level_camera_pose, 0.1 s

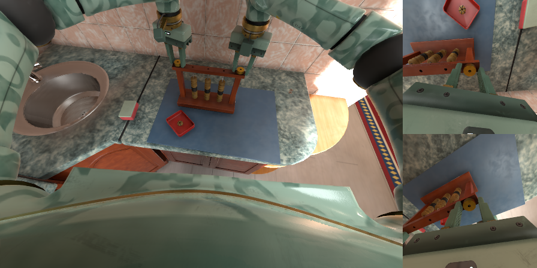R 144 336 426, 0 100 -1, 91 0 -41, 37. L -89 334 467, 0 100 1, -89 -1 46, 37. Base. Camera 560, 0 90 44, 100 0 0
R536584356500600499591500459037 L478584367500600501411499546037 B500500500

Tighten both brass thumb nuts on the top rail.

R536584356499600499600501502037 L478583367500600501400500503037
